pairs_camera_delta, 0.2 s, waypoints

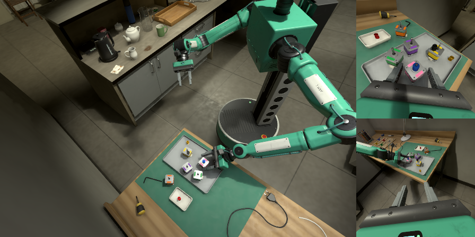R 40 -198 972, 11 99 1, -98 11 16, 46. L 139 231 916, -76 38 53, 0 -81 58, 68. Camera 1735, -10 -57 -81

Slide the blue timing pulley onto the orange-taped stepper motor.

R: position x=+0 y=+1 z=+0 | L: position x=+1 y=+5 z=+6 rotation rx=-0.4 ry=-0.2 rz=+0.2
